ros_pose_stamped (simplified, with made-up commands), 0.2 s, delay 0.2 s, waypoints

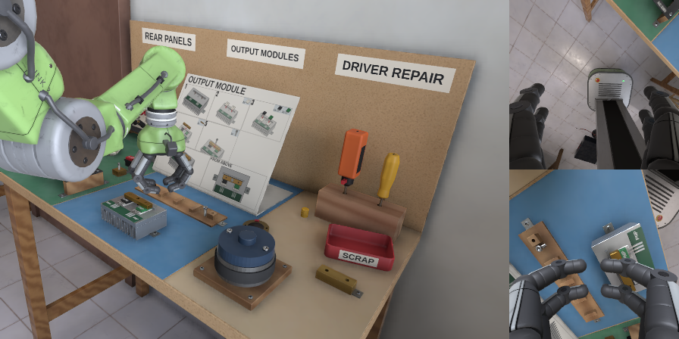R 414 -271 876, 0 0 -100, -45 89 0, 15, tips 18 -16 130, 18 15 130, -18 16 130, -18 -16 130. L 351 167 1024, 0 0 -100, 0 -100 0, 126, tips 18 74 147, 18 -74 147, -18 -74 147, -18 74 147. Base. Camera -291 -418 1227, 92 -7 -38, -4 -100 9
right_pose: {position: {x: 0.4136, y: -0.2714, z: 0.8758}, orientation: {x: -0.229, y: 0.973, z: 0.002, w: 0.002}}
right_gripper: {position: 0.0153}
right_thumb: {thumb_x: 0.0184, thumb_y: -0.0161, thumb_z: 0.1302}
right_index: {index_x: 0.0184, index_y: 0.0153, index_z: 0.1301}
right_middle: {middle_x: -0.0184, middle_y: 0.0158, middle_z: 0.1304}
right_ring: {ring_x: -0.0184, ring_y: -0.0156, ring_z: 0.1304}
left_pose: {position: {x: 0.3508, y: 0.1668, z: 1.0243}, orientation: {x: 1.000, y: 0.000, z: -0.001, w: 0.000}}
left_gripper: {position: 0.1261}
left_thumb: {thumb_x: 0.0184, thumb_y: 0.0740, thumb_z: 0.1466}
left_index: {index_x: 0.0184, index_y: -0.0741, index_z: 0.1465}
left_middle: {middle_x: -0.0184, middle_y: -0.0741, middle_z: 0.1465}
left_ring: {ring_x: -0.0184, ring_y: 0.0741, ring_z: 0.1465}
base: {forward: 0.0000, left: 0.0000, turn_left: 0.000}

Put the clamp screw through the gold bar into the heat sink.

right_pose: {position: {x: 0.4305, y: -0.3189, z: 0.8624}, orientation: {x: 0.026, y: 1.000, z: 0.000, w: 0.000}}
right_gripper: {position: 0.0144}
right_thumb: {thumb_x: 0.0184, thumb_y: -0.0160, thumb_z: 0.1302}
right_middle: {middle_x: -0.0184, middle_y: 0.0153, middle_z: 0.1303}
left_pose: {position: {x: 0.3510, y: 0.1674, z: 1.0241}, orientation: {x: 1.000, y: 0.000, z: 0.000, w: 0.000}}
base: {forward: 0.0003, left: 0.0000, turn_left: 0.001}
